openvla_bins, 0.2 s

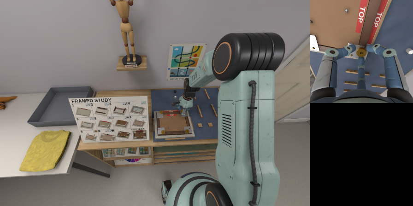R 196 55 811, 0 61 79, 23 -77 59, 31, tips 0 -24 147, 20 12 147, -20 12 147. Base. Camera 737, 0 -61 -80

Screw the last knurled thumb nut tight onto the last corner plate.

128 128 128 128 77 60 56 128 128 128 128 128 128 128 128 128 128 128 128
